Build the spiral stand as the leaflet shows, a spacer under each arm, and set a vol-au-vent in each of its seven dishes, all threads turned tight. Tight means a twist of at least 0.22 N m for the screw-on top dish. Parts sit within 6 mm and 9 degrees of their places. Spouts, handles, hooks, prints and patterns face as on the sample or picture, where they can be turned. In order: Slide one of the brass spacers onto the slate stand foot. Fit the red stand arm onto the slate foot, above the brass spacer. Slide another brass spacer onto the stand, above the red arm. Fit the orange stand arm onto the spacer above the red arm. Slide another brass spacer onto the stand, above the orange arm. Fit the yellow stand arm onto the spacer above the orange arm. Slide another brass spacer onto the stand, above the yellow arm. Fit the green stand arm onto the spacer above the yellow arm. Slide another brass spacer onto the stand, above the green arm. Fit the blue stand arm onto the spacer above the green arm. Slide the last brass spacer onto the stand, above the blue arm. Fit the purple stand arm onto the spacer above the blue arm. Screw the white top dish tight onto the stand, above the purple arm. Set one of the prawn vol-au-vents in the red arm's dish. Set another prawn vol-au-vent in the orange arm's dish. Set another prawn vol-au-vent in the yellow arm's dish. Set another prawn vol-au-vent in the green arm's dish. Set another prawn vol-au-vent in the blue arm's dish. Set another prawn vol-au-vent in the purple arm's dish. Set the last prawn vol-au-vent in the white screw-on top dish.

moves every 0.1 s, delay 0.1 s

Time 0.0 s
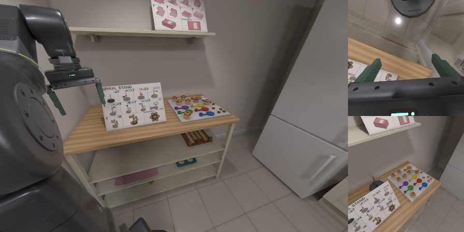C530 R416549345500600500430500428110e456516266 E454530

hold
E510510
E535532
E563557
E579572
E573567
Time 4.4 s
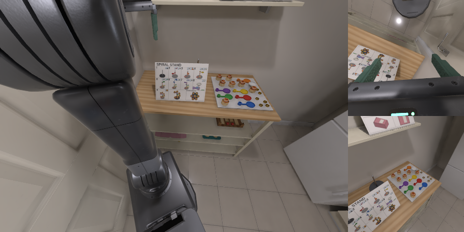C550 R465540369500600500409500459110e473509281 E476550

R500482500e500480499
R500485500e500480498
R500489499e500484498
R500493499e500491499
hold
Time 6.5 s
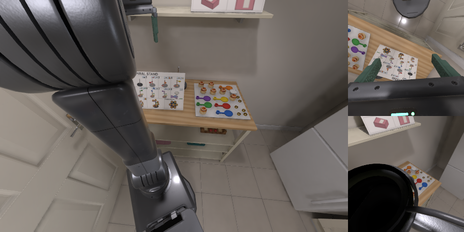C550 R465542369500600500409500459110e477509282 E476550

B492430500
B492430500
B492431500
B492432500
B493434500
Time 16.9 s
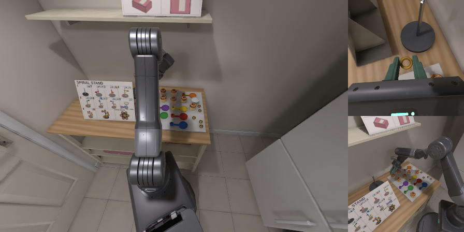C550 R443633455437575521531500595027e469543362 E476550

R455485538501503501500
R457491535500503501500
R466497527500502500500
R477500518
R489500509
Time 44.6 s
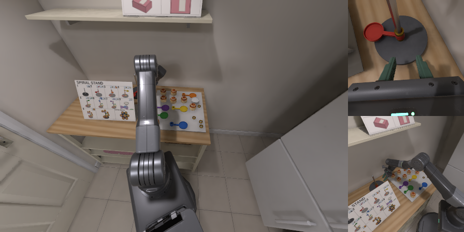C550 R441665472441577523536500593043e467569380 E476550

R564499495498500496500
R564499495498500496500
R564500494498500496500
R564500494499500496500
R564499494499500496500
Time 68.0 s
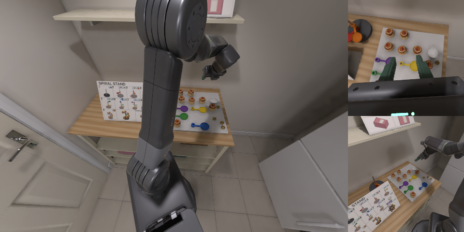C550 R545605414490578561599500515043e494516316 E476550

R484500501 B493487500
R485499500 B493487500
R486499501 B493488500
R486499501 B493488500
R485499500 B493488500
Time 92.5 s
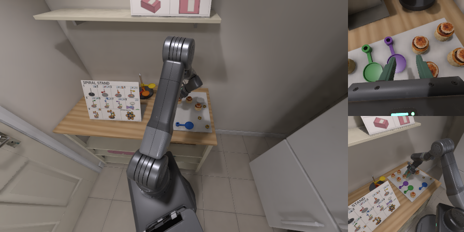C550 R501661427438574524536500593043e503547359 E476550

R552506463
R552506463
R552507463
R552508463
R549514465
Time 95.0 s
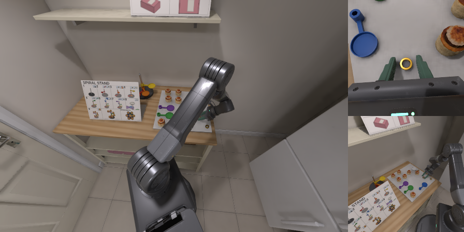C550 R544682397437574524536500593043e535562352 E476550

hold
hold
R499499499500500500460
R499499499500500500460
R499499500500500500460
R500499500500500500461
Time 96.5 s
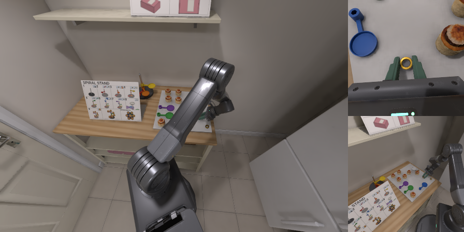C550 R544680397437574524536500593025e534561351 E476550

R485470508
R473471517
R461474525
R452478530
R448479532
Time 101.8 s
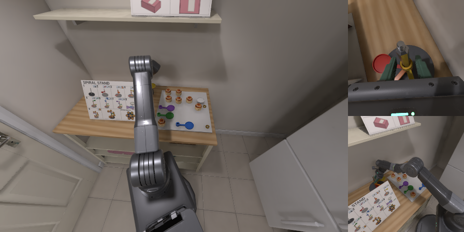C550 R422657478437574524536501593043e458570379 E476550

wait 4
R509491495500497499500
R518483490500493499500
R524477483500484497500
R526477478499475494500
R521482476499471492500
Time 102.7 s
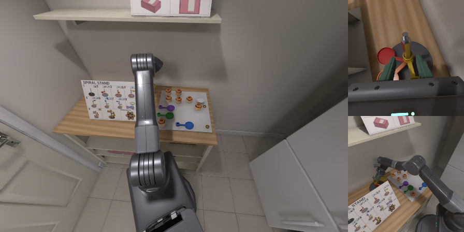C550 R430649473437577513519500598043e463567379 E476550

R514488476500469491500
R510491477501468491500
R509493477502468491500
R508494477503468491500
R508494477503468492500
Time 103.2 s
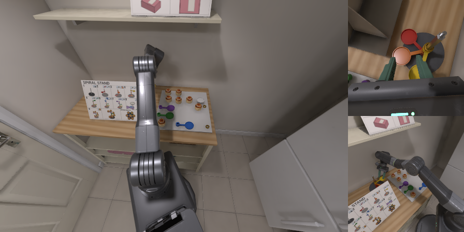C550 R438644461453586481461499592043e460571380 E476550

R509493477504468493500
R509493477504468494500
R509493477504468496500
R509493478504468497500
R509493478504467498500
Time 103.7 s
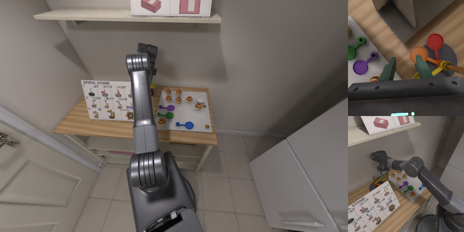C550 R443640449479592467415499553043e455565376 E476550

R510493478503467498500
R510493478502468499500
R510492479501468500500
R510492479500467500500
R510493479499467499500
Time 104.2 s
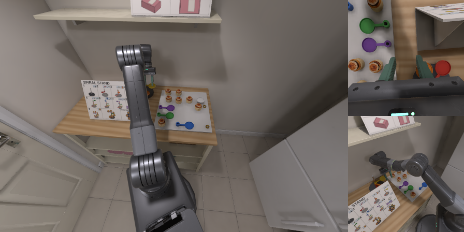C550 R449637438502594466400499493043e451553368 E476550

R510493479498468499500
R510492480497468499500
R510492480497467498500
R510493480497468497500
R509492480497468496500
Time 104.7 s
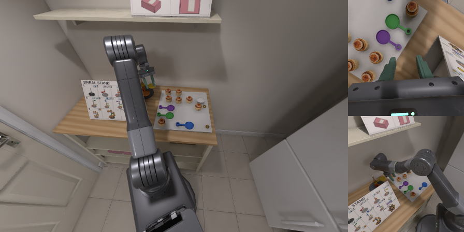C550 R454633427525592470424500436043e449543358 E476550

R510493481497468495500
R510495481497468495500
R509498481498468495500
R508504481499468495500
R509511482499468496500
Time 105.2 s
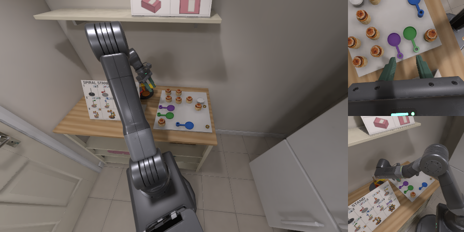C550 R459631417547588488475500403043e447532345 E476550

R509522484500468497500
R509533485500469498500
R508546486500471499500
R507555488500473501500
R506557490500474502500
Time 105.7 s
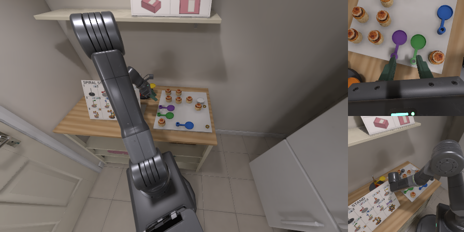C550 R464650409549585517534499406043e447530343 E476550

R506553491500476502500
R504541491500482501500
R502528493500488501500
R501514496500494501500
hold
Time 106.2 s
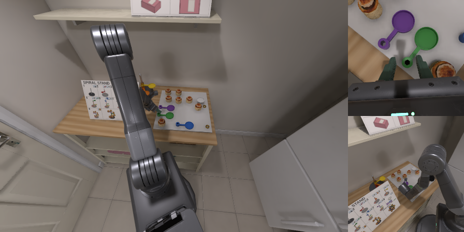C550 R466672405539586531564499423043e450538353 E476550

hold
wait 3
R501499500
hold
hold
hold
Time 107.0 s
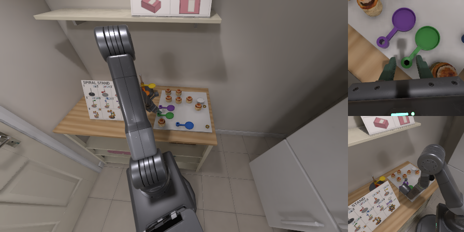C550 R466673405539587532564500423043e450538354 E476550

R500508499
R500517499500499500500
R500517499
R500512499
R500507499
R500504499
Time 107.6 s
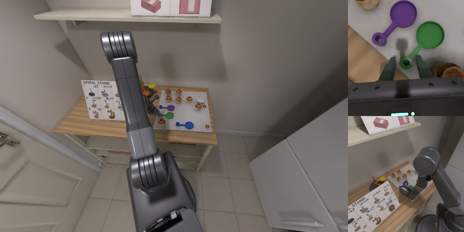C550 R466680405539587532565499424043e450543359 E476550

R500502499
hold
hold
R500499499501500500460
R500499499501500500460
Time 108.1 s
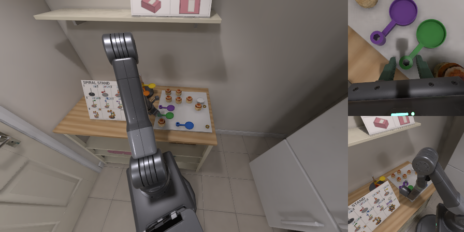C550 R466681405538587532565500424043e450544360 E476550

R500499499500500500460
hold
R500499499500500500463
hold
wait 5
R500486500500499500500
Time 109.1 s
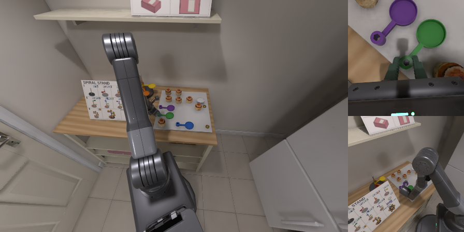C550 R466681405538586532565500424028e450544360 E476550

R500471501500497500500
R497459504500494500500
R493452510500491500500
R489452517500486500500
R486456523500483500500
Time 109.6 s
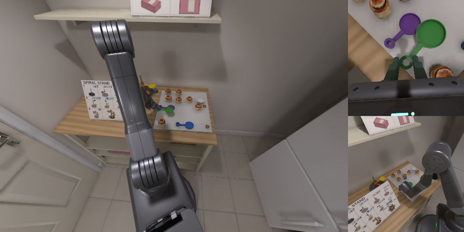C550 R464661409534587537573500432028e452529344 E476550

R485462526500482500500
R484465527500481499500
R484466527500481499500
R484467527501481500500
R483467528501481500500
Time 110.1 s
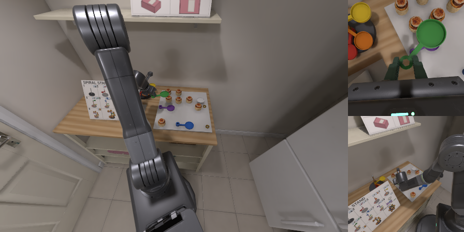C550 R455641424519587546592500461028e454524335 E476550

R482468530500481499500
R479472535500482499500
R476477540500483500500
R474485544500485500500
R474491546501488500500
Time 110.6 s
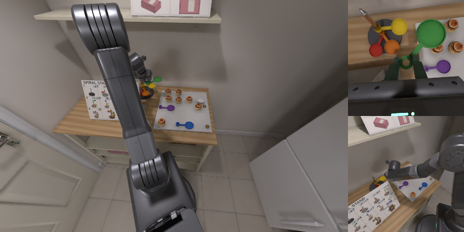C550 R443627444503587550600500494028e452527340 E476550

R473497546501491500500
R473500545501493500500
R473501545501493500500
R474501544500493500500
R480500535500495500500
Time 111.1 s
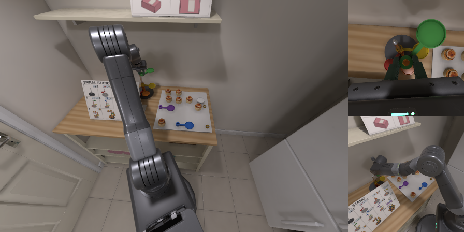C550 R429626470495587550599500510028e445543358 E476550

R486499524501496500500
R493498512
hold
R500498499
hold
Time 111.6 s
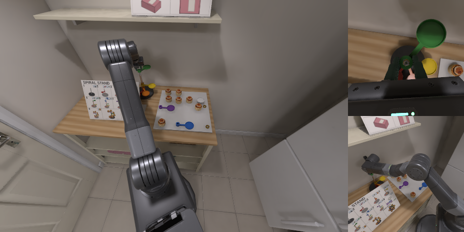C550 R423627479493587549599500515028e443549362 E476550

hold
hold
R500506499
R500513499
R500515499
R500511498
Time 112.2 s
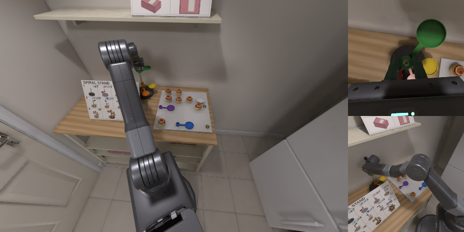C550 R423631479493587549599500515028e442551363 E476550

R500509498
R500509499
R500514499
R500519499
R500525499
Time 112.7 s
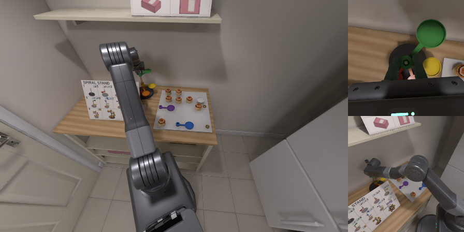C550 R423638479493587549599500515028e442553365 E476550

R500529499
R500525499
R500518499
R500511499
R500506499500500500515
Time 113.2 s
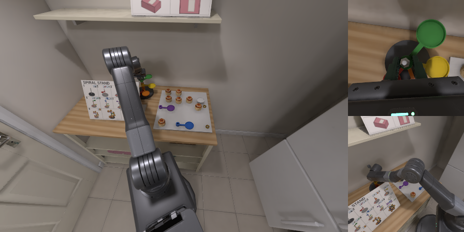C550 R423651479493587550599500515028e440558368 E476550

R500502499
hold
hold
hold
hold
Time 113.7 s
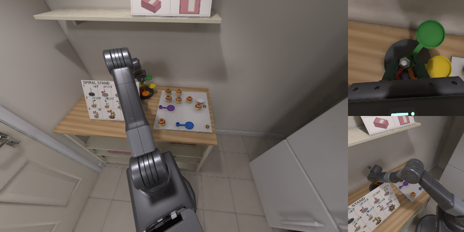C550 R423652479493587549599500515043e440559368 E476550

R501499499
hold
hold
hold
R501487494500502500500
R502473488500504500500
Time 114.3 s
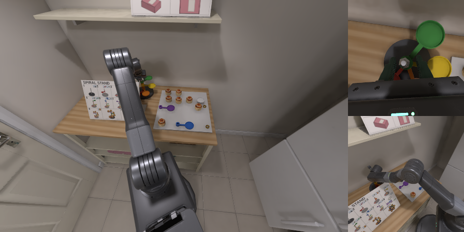C550 R423651478493587549599500514043e441557367 E476550

R503458481500508500500
R504451478500512500500
R505455481499517500500
R506467485499521500500
R513481489499526500500
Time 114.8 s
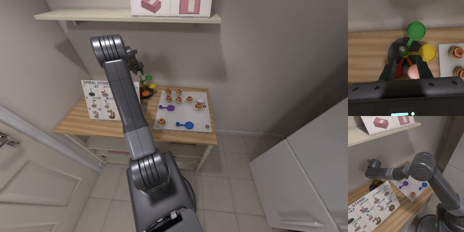C550 R426628469506587549599500487043e441544356 E476550

R523492489499531500500
R529499489499533501500
R532503489499533501500
R534506489499534500500
R535508489499534500500
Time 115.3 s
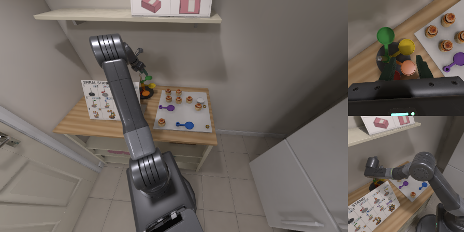C550 R441628463532588535573500432043e441545358 E476550

R535508489499533501500
R534507488499533501500
R534508488500534501500
R534508488500534501500
R534508488499533501500
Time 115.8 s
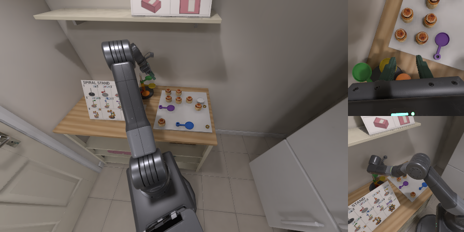C550 R462633457545589505511500401043e446552366 E476550

R533507488500533501500
R533507488500533500500
R533507488500533501500
R533508488500533501500
R532507488500533501500
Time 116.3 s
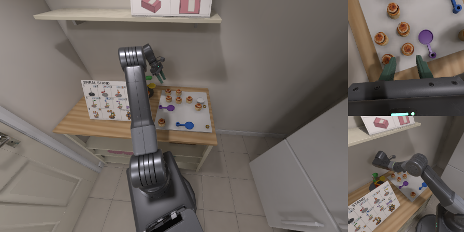C550 R479637451539590480455500411043e456560374 E476550

R532507488501534501500
R532508488501534500500
R532507488501533500500
R531507489501533501500
R531507489501533501500
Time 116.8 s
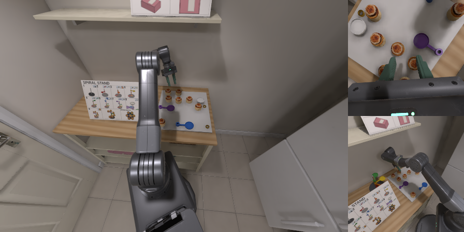C550 R496642445518591463410500456043e471566378 E476550

R531507489501533500500
R530507489501533500500
R530507489501533500500
R531508489501533500500
R531507490501533500500
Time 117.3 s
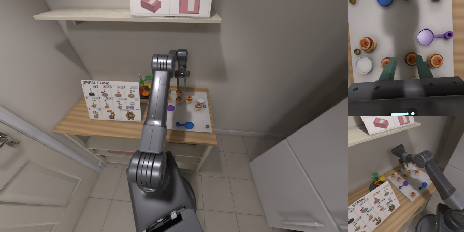C550 R513647440493592461402500519043e487568378 E476550

R531507490501533500500
R531507490501533499500
R531507491501533499500
R531507491502533499500
R532507491501534499500
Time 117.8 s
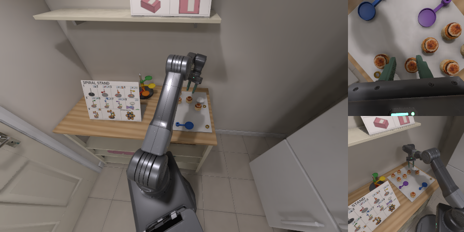C550 R531651435472593474432500574043e503567373 E476550

R532507491501534499500
R532508491501533499500
R532508491501533498500
R531513492500533498500
R531519492500533499500
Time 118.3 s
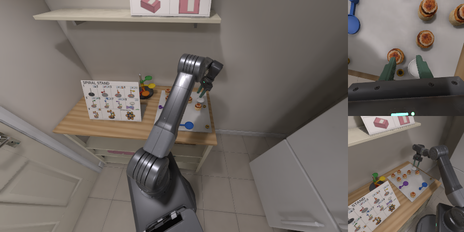C550 R549657432464593497491500600043e516564367 E476550

R529530492500531499500
R525537492500528499500
R517534494500520499500
R510525496501512499500
R503513498500506499500
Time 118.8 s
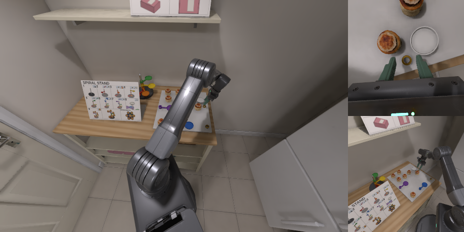C550 R560674428467594512535500594043e524569364 E476550

R501503499
hold
hold
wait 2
R498499498
hold
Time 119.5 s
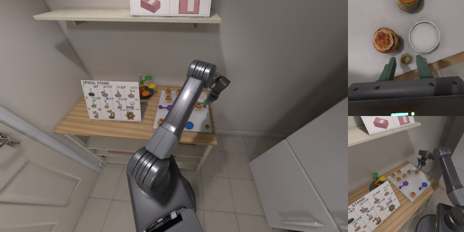C550 R561676428468594512537501593043e524570365 E476550

hold
hold
R499505499501503500500
R499511500501507500500
R499515500500505500500
R500514499
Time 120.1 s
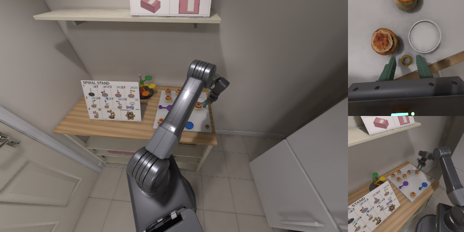C550 R560679429469594514542500591043e525571365 E476550

R500510499
R500505499
hold
hold
R499499499500500500460
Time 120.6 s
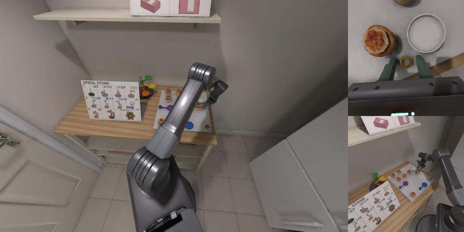C550 R560683429469594514542500591043e525573366 E476550

R499499499500500500460
R499499499500500500460
R499499498500500500463
hold
R500499499
hold
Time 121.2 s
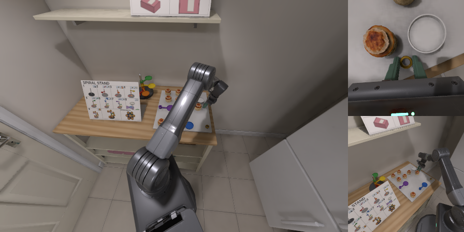C550 R560683429469594514542500591027e525573366 E476550

hold
hold
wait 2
R499485499
R499470499
R495457500500501500500
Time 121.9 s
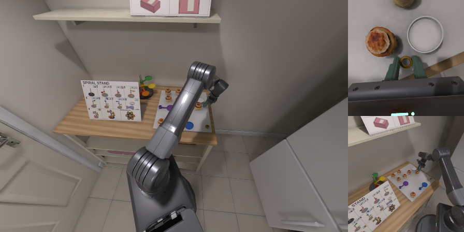C550 R560675429469594514543500591027e524569365 E476550

R489451502
R478452506500501500500
R467460510500501500500
R457471515500502500500
R452480516500502500500
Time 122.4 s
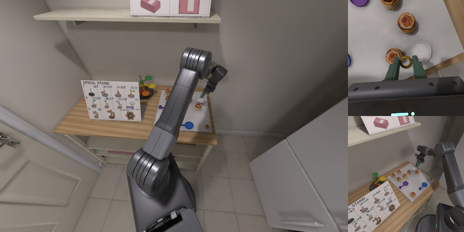C550 R546655434469594515545500589027e513554361 E476550

R450484517500502500500
R450485517501502500500
R449486516501502500500
R449486516500502500500
R450485516500502501500
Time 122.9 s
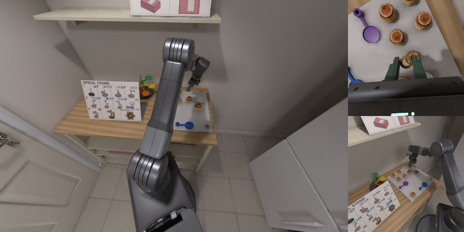C550 R518647444470594516548500587027e497547362 E476550

R450486517500502501500
R450485517500503500500
R449485517
R449486516501502500500
R450486516501502500500
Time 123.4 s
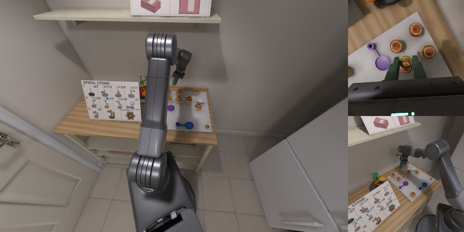C550 R491640454471594518552500585027e482544363 E476550

R450485516500502500500
R450486516500502501500
R450486517500503501500
R450486517
R449487516501502500500
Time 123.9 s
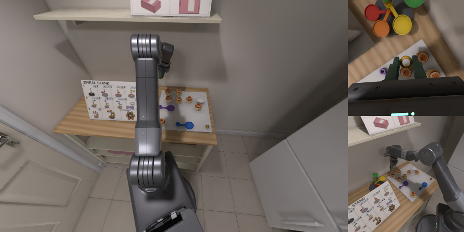C550 R460632465472594518556501583027e468546365 E476550

R449488516501502500500
R449490516501502500500
R449493517
R449496517500501500500
R450499516
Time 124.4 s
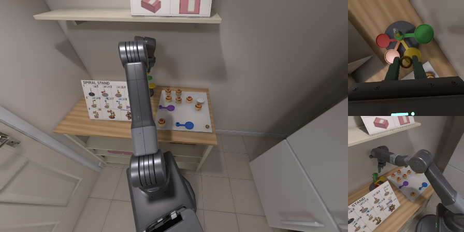C550 R435628474473594520558500581027e454555370 E476550

R460501513
R472501508501501501500
R486500503
hold
hold
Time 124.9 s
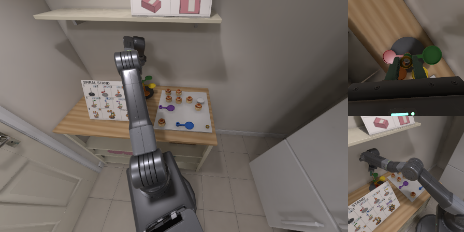C550 R422629478472594520559500580027e447563373 E476550

hold
R500499499
hold
R500503499
R501510499
R501514498
R501513498
